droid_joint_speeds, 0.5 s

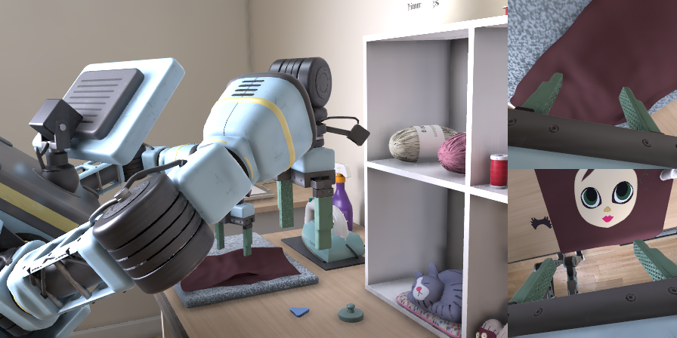R joints 169 57 -99 90 -67 115 -144, 487 -377 298, 0 0 -100, 0 -100 0, 110. L joints 143 41 -104 93 101 -88 81, 574 238 77, 0 2 -100, 51 -86 -2, 81. Torso joints 234. Camera 161 -1067 523, 34 92 -17, 94 -35 -4

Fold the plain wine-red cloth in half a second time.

[0.00, 0.00, 0.00, 0.00, 0.00, 0.00, 0.00, 0.00, -0.02, -0.17, 0.02, -0.27, 0.05, -0.04, 0.56, 0.38, 0.000]
